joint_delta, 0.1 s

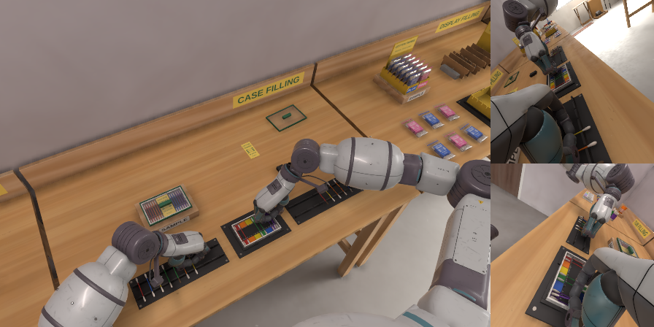R joints 125 68 -94 113 115 -59 -47, 627 -240 17, -4 -1 -100, 11 99 -1, 0, tips 24 49 133, 28 66 135, 9 55 84. L joints 103 46 -69 115 93 -66 -24, 626 38 10, -2 0 -100, -4 100 0, 0, tips 24 -49 133, 28 -67 136, 8 -54 93. Torso joints 282. Base. Camera 200 160 1025, 51 -35 -79, -53 -85 3

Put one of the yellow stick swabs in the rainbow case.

Rt500495500i499506500m500499504 L499500500500500501499500t501499498i500501499m501500496 B500500500
